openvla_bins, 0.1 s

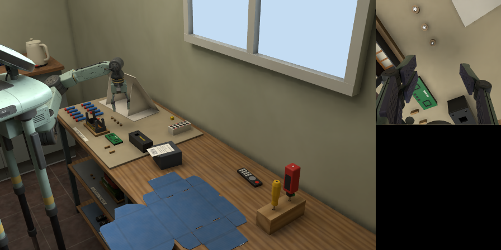R -373 -102 2081, 2 89 45, 99 -9 13, 65. Base. Camera 980, -3 -89 -45

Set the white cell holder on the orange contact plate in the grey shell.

150 127 130 128 145 136 145 128 128 128
